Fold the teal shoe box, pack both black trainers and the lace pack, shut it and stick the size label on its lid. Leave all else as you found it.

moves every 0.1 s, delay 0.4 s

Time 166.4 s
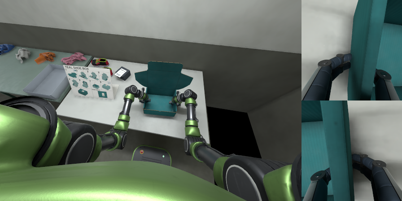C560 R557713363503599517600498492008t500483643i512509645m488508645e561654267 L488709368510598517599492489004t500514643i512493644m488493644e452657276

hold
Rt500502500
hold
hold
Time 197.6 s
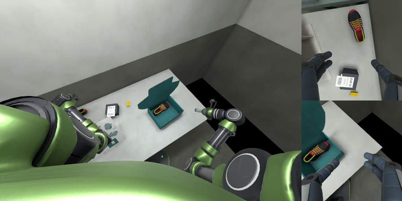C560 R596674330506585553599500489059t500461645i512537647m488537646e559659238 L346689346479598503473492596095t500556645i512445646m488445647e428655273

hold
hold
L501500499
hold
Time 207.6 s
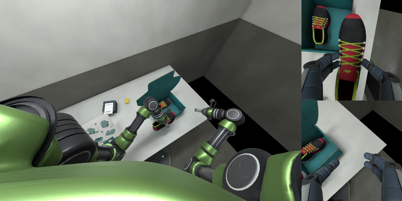C560 R596675331506585553599500489059t500461645i512537647m488537646e558659238 L526683315524596512556497417048t500531644i512466646m488466646e449659257

L511506540
L504503522
hold
hold
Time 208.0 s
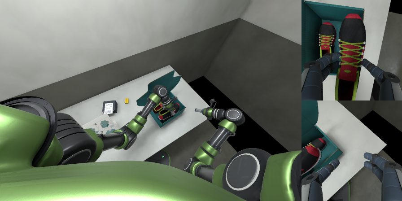C560 R596675330506585553599500489059t500461645i512537647m488537646e558659238 L538687337521597510556496417048t500531644i512466646m488466646e464655277

L499499499
hold
L499500499
L499505499
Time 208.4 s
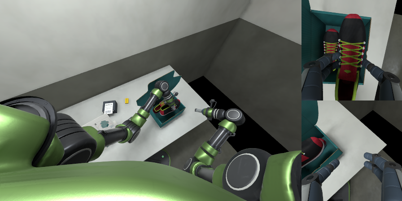C560 R596674330506585553599500489059t500461645i512537647m488537646e558659237 L540688345521597509556496417048t500531644i512466646m488466646e469651285

L499512499
L499523499
L499533499
L499541498
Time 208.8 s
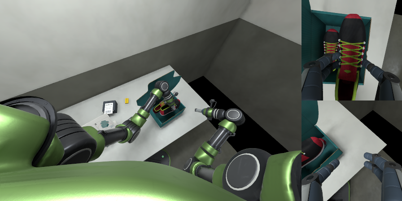C560 R596675330506585553599500489059t500461645i512537647m488537646e558659237 L540688345521597510556496417048t500531644i512466646m488466646e469651285

L499544499
L499544499
L499541499
L499535499
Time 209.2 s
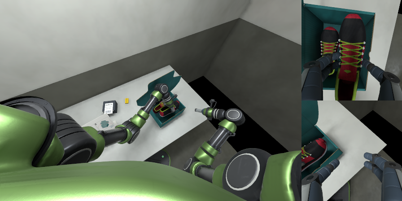C560 R596674330506585553599500489059t500461645i512537647m488537646e558659238 L540697346521597510556496417048t500531644i512466646m488466646e469652285

L499529499
L499522499
L499517499
L499511499
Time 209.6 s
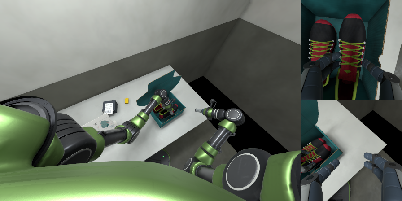C560 R596674330506585553599500489059t500461645i512537647m488537646e558659237 L540712345521597510556496417048t500531644i512466646m488466646e468652284

L499507499
L499503499
hold
hold
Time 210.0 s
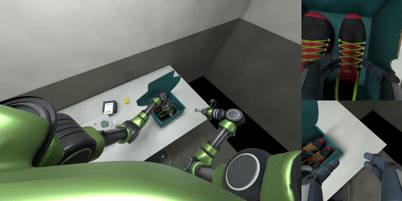C560 R596674330506585553599500489059t500461645i512537647m488537646e558659237 L540720345521597510556496417048t500531644i512466646m488466646e469652285

Lt500481495i500516496m500516496
Lt500494499i500506499m500505499
Lt500501500i500499500m500499500
Lt500502500i500498500m500498500
Lt500503500i500497500m500498500
Lt500503500i500497500m500497500
Lt500509501i500494500m500494500
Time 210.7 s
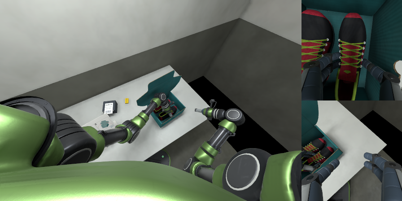C560 R596675330506585553599500489059t500461645i512537647m488537646e558659238 L540722345521597510556496417050t500532644i512465646m488465646e469652285

Lt500510501m500494500
Lt500510501i500497500m500496500
Lt500507500i500501500m500501500
Li500501500m500502500
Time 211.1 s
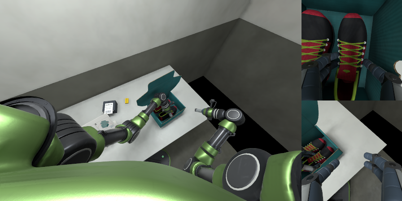C560 R596674330506585553599500489059t500461645i512537647m488537646e558659238 L540722345521597510556496417058t500536644i512461646m488461647e469652285

L499495499
L499490499t500501500
L499481499t500500501
L499473499t500497500
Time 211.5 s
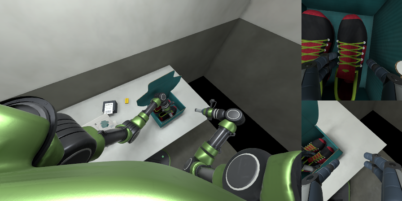C560 R596674330506585553599500489059t500461645i512537647m488537646e558659237 L540722345521597510556496417071t500546646i512458646m488457647e469652285

L499463500t500496500
L498456502
L497449504
L496447505
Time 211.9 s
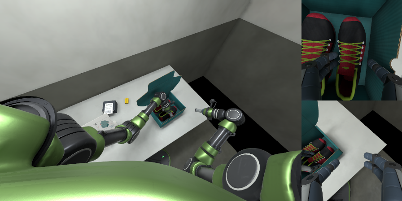C560 R596674330506585553599500489059t500461645i512537647m488537646e558659237 L540718345521597510556496417072t500547646i512458646m488458647e469652285

L496454504
L496466503
L497481501
L499491500
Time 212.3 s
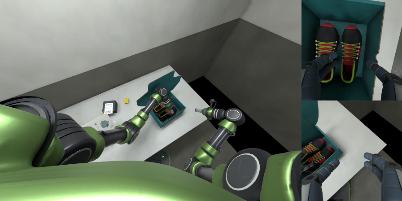C560 R596674330506585553599500489059t500461645i512537647m488537646e558659238 L539703346521597510556496417068t500543646i512458646m488458647e468652284

hold
hold
hold
hold
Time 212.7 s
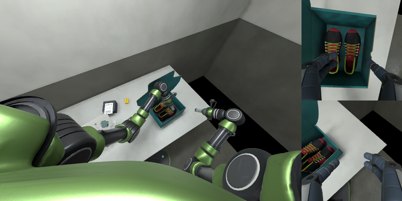C560 R596674330506585553599500489059t500461645i512537647m488537646e558659238 L538692347521597510556496417068t500543646i512458646m488458647e469652286

hold
L498499499
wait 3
L492499493t500496500i500504500m500504500
L483499485501499499500i500503500m500503500
L468498471501497499500t500487498i500510499m500510499
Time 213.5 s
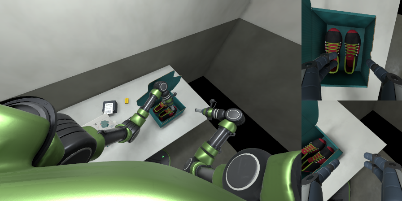C560 R596674330506585553599500489059t500461645i512537647m488537646e558659238 L538691347521597510556496417068t500543646i512458646m488458647e469651286

L455498461501494499500t500497500i500502500m500502500
L444498453500490501500t500489498i500510499m500510499
L438500452498486503500t500504501i500498501m500498501
L434502455497483504500
L432504460496482504500
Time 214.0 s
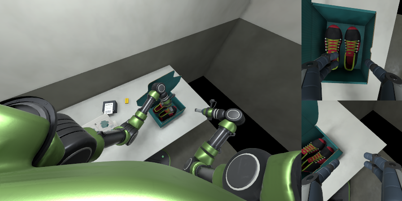C560 R596675330506585553599500489059t500461645i512537647m488537646e558659237 L534691343521597511557497418059t500538645i512462646m488462646e465654280

L429507467497481504500i500498500m500498500
L427510474498481503500
L425513483500481502500
L424515493501481501500
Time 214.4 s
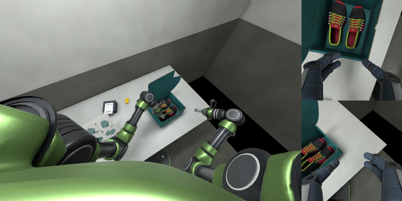C560 R596674330506585553599500489059t500461645i512537647m488537646e558659238 L514691328518598513569497427054t500535645i512465647m488465647e451659261

L426517507503480501500
L429518521503480502500
L436518536501480503500
L443517549498481503500
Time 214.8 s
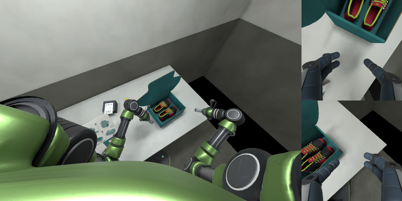C560 R596674331506585553599500489059t500461645i512537647m488537646e558659238 L489694318512598513583497445058t500538646i512463647m488463647e444657239

L451516561494481503500
L458516568490481502500
L465515572489480502500
L470515573490480501500
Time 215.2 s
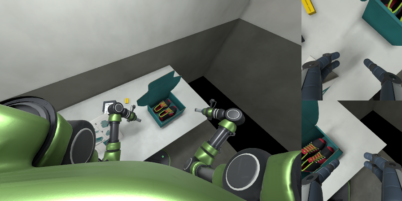C560 R596674331506585553599500489059t500461645i512537647m488537646e558659238 L465700324508598518594499466058t500538646i512463647m488463647e450656235

L474515573492481501500
L477516573495483501500
L479517572497486501500
L482518567499490501500
